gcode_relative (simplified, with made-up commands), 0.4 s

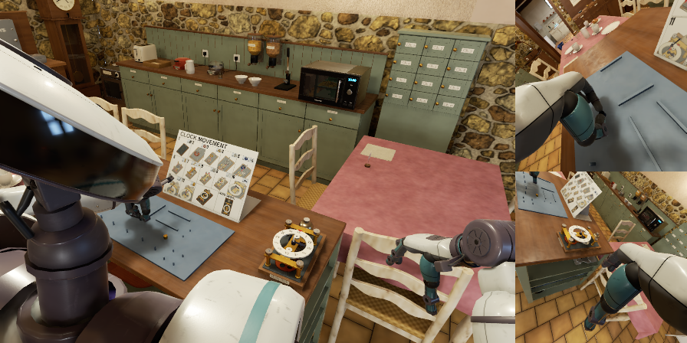R 496 -455 251, 0 0 -100, 87 50 -1, 119, tips 21 -14 152, 30 130 154, 6 130 155. L 683 464 42, 0 -1 -100, -25 -97 1, 0, tips 24 -41 133, 27 -70 136, 9 -54 83. Base. Camera -108 -245 837, 83 25 -50, 30 -95 3

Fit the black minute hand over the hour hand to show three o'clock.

T2 G91 G1 X3.8 Y-66.0 Z59.4 A0.0 B0.3 C-9.3 S0.0
T2 M100 (middle) 0.0 -1.1 -2.1
